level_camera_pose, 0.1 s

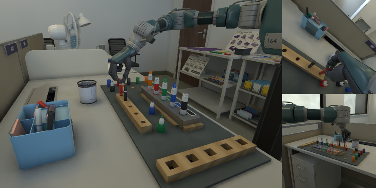R -76 201 674, 0 100 0, -92 0 -39, 4, tips 17 40 124, 22 59 123, 4 59 121, -10 40 66, -21 39 59. Base. Camera 304, 1 36 93, 100 -3 0
R481550419500600500408500461004t500500500i500500500m500500500r500500500l500500500 B500500500

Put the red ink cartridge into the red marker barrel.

R483541419500600500408500460000t499511496i500496498m500495497r500500499
